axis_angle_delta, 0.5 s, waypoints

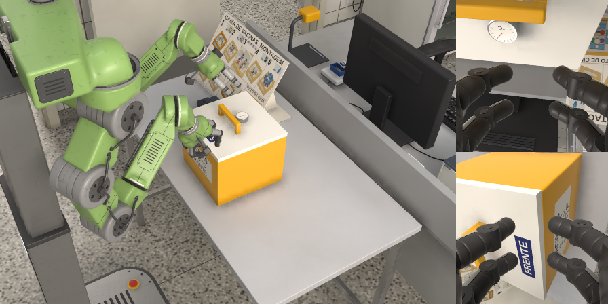R 383 -57 270, 49 23 -84, -87 7 -49, 28, tips 18 -22 147, 18 22 146, -18 22 146, -18 -22 147. L 548 98 323, 57 -12 -81, 5 99 -11, 34, tips 18 25 146, 18 -25 146, -18 -25 146, -18 25 146. Base. Camera -187 -1109 1355, 38 62 -68, 86 -51 1

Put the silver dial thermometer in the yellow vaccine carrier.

done
